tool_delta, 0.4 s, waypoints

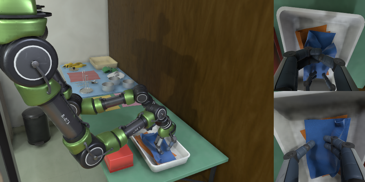R 159 686 848, -2 100 0, -92 -2 -40, 22, tips 0 -20 145, 12 19 146, -12 19 146. L 92 653 972, -2 100 -1, 92 2 40, 0, tips 0 -12 132, 12 -3 127, -12 -3 127. Base. Camera 1523, 1 40 92, 100 -3 0

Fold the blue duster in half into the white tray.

R501500505500500500501t500500500i500500500m500500500 L500500500500500500502t500517510i500490506m500489506 B500500500
